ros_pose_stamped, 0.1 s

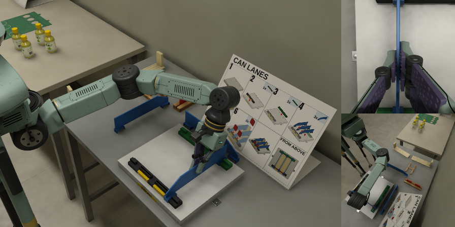R 570 -438 91, -38 0 -93, 0 100 0, 3. Base. Camera -15 -959 966, 51 57 -64, 75 -66 1
pose: {position: {x: 0.5699, y: -0.4384, z: 0.0905}, orientation: {x: -0.001, y: -0.981, z: 0.001, w: 0.192}}
gripper: {position: 0.0030}
base: {forward: 0.0000, left: 0.0000, turn_left: 0.000}

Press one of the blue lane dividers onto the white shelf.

pose: {position: {x: 0.5692, y: -0.4377, z: 0.0915}, orientation: {x: -0.001, y: -0.981, z: -0.002, w: 0.193}}
gripper: {position: 0.0003}
